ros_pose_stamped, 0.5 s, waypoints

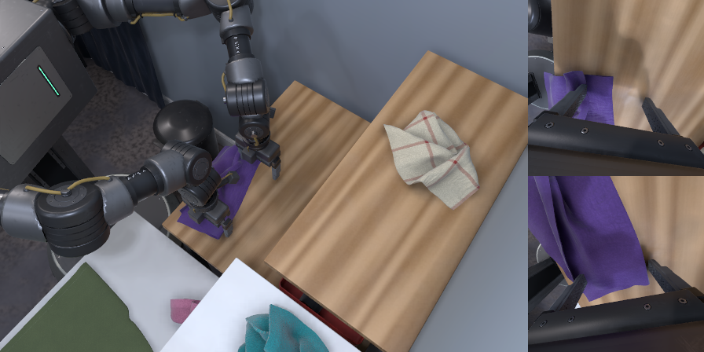R 522 35 814, -3 1 -100, 98 -19 -3, 110. L 567 231 817, 3 0 -100, 98 -19 3, 98. Base. Camera 858 -269 1842, -23 41 -88, 90 44 -3
right_pose: {position: {x: 0.5222, y: 0.0348, z: 0.8141}, orientation: {x: -0.771, y: -0.636, z: 0.010, w: 0.012}}
right_gripper: {position: 0.1095}
left_pose: {position: {x: 0.5665, y: 0.2306, z: 0.8168}, orientation: {x: 0.772, y: 0.636, z: 0.010, w: 0.010}}
left_gripper: {position: 0.0983}
base: {forward: 0.0000, left: 0.0000, turn_left: 0.000}

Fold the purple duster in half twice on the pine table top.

right_pose: {position: {x: 0.5227, y: 0.0350, z: 0.8136}, orientation: {x: -0.771, y: -0.636, z: 0.011, w: 0.013}}
left_pose: {position: {x: 0.5814, y: 0.2278, z: 0.8148}, orientation: {x: 0.771, y: 0.636, z: 0.022, w: 0.027}}
left_gripper: {position: 0.0865}
